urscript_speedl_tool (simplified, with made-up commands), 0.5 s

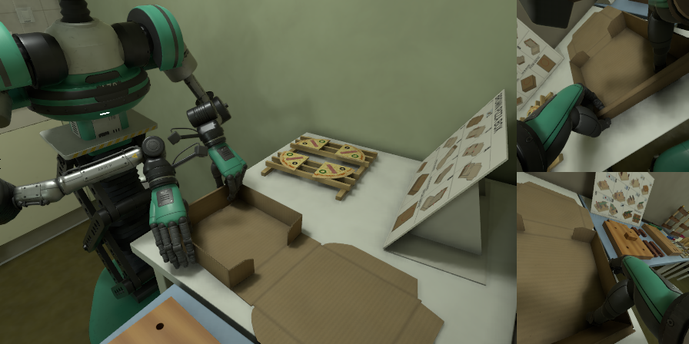R -174 497 550, 20 98 -6, 20 -10 -97, 96, tips 16 -8 122, 21 107 124, 4 106 125, -13 107 121, -28 104 102. L -105 489 724, -7 100 6, -71 -9 70, 3, tips 16 -35 124, 16 -61 124, 6 -45 63, -10 -43 56, -22 -42 51. Base. Camera 1317, -2 50 86, 100 4 0

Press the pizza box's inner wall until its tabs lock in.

right: speedl(in_tool([0.000, 0.000, 0.000, 0.00, 0.00, 0.00]), a=5)
right: rq_move(0)
right: set_thumb([0.000, 0.000, 0.000])
right: set_index([0.000, -0.002, -0.001])
right: set_middle([0.000, 0.000, 0.000])
right: set_ring([0.000, 0.000, 0.000])
right: set_little([0.000, 0.000, 0.000])
left: speedl(in_tool([0.000, -0.002, 0.024, 0.00, 0.00, 0.00]), a=5)
left: rq_move(255)
left: set_thumb([-0.004, 0.007, 0.005])
left: set_index([0.000, -0.002, 0.002])
left: set_middle([0.000, 0.000, 0.000])
left: set_ring([0.000, 0.000, 0.000])
left: set_little([0.000, 0.000, 0.000])
set_base([0.000, 0.000, 0.000])
